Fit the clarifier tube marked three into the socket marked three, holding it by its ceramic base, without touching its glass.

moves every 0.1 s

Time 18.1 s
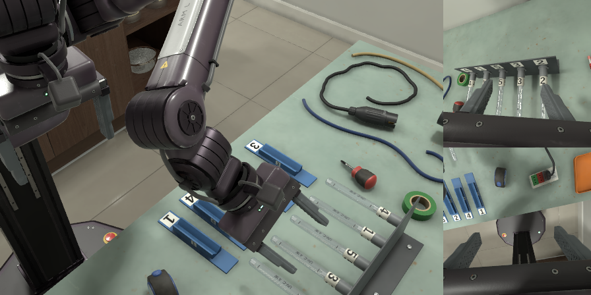C545 R449604349500600500425500434110e376538330 L530642341570570487442546433079e498563414

hold
hold
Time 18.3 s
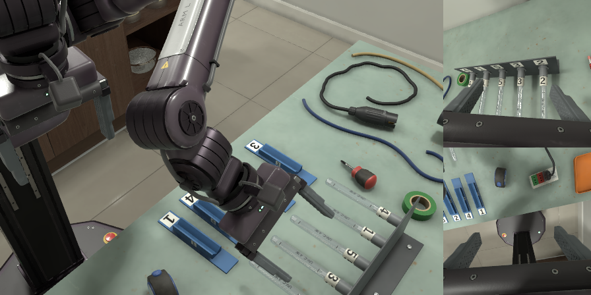C545 R449604349500600500425500434110e376538330 L530642341570570487442546433100e498563414

hold
hold
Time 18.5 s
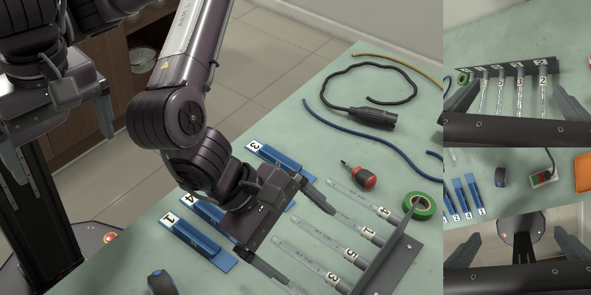C545 R449604349500600500425500434110e376538330 L530642341570570487442546433110e498563414

hold
hold
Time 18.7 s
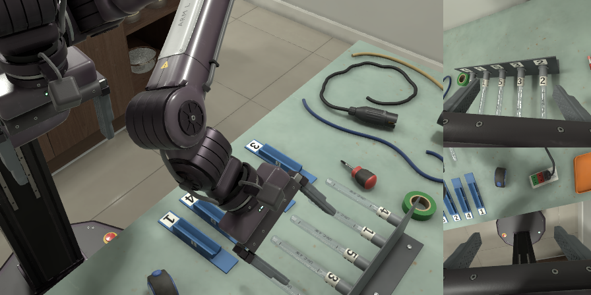C545 R449604349500600500425500434110e376538330 L530642341570570487442546433110e498563414

hold
hold
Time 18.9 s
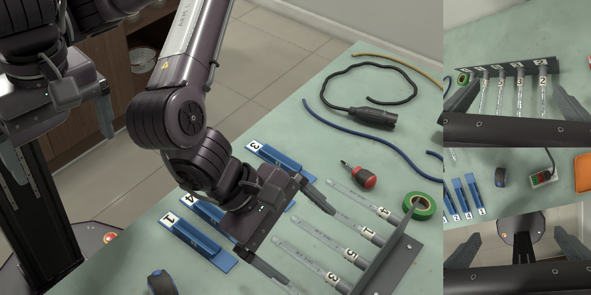C545 R449604349500600500425500434110e376538330 L530642341570570487442546433110e498563414

hold
hold
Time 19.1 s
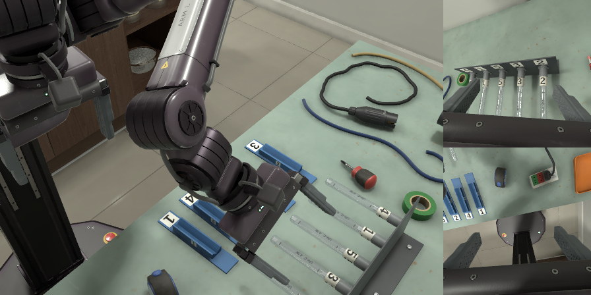C545 R449604349500600500425500434110e376538330 L530642341570570487442546433110e498563414

done
